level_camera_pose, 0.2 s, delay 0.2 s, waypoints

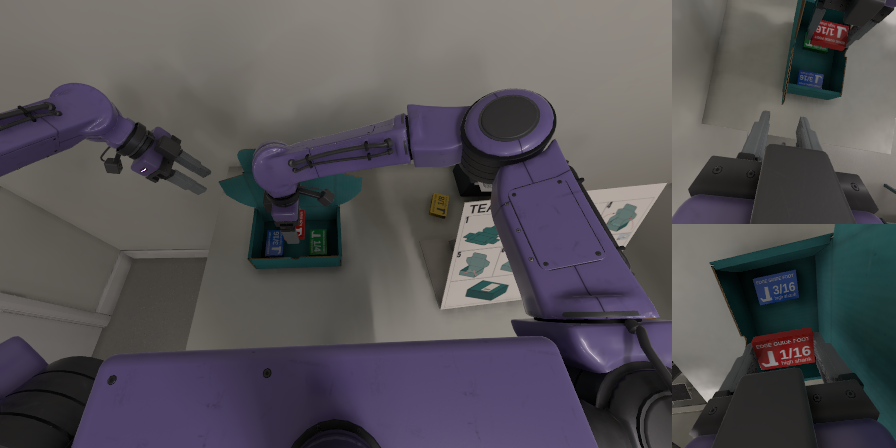R -104 554 305, 0 100 0, -3 0 100, 77. L -312 473 374, 50 87 1, 3 0 -100, 40. Base. Head -2 61. Camera 677, 0 88 48, 100 0 0
R474639326500600500497500600077 L422618344550587501503500400040 B500500500 E500500

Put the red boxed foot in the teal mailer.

R474654326500600500497500600073 E501500
